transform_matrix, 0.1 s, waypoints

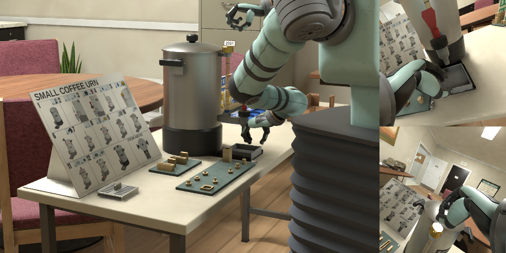R 557 -83 403, 21 58 -79, 79 38 49, 0, tips 14 33 89, 16 43 91, 6 37 57. L 472 -113 61, 31 -31 -90, -80 -59 -8, 24, tips 12 -21 104, 20 -57 105, 6 -57 105. Base. Camera -718 1245 548, 72 -65 -24, -67 -74 0
right matrix: -0.580 0.786 0.212 0.557 0.724 0.379 0.576 -0.083 0.373 0.488 -0.789 0.403; gripper: 0.000; thumb: 0.014 0.033 0.089; index: 0.016 0.043 0.091; middle: 0.006 0.037 0.057
left matrix: 0.507 -0.803 0.313 0.472 -0.747 -0.590 -0.307 -0.113 0.431 -0.078 -0.899 0.061; gripper: 0.024; thumb: 0.012 -0.021 0.104; index: 0.020 -0.057 0.105; middle: 0.006 -0.057 0.105
base: 0.000 0.000 0.000

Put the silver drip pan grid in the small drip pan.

right matrix: -0.580 0.786 0.212 0.557 0.724 0.380 0.575 -0.082 0.372 0.487 -0.790 0.403; thumb: 0.015 0.035 0.089; index: 0.017 0.041 0.090; middle: 0.006 0.037 0.056
left matrix: 0.509 -0.804 0.307 0.472 -0.748 -0.590 -0.303 -0.112 0.425 -0.076 -0.902 0.061; gripper: 0.030; thumb: 0.012 -0.013 0.106; index: 0.019 -0.067 0.107; middle: 0.005 -0.049 0.098
base: 0.000 0.001 -0.001
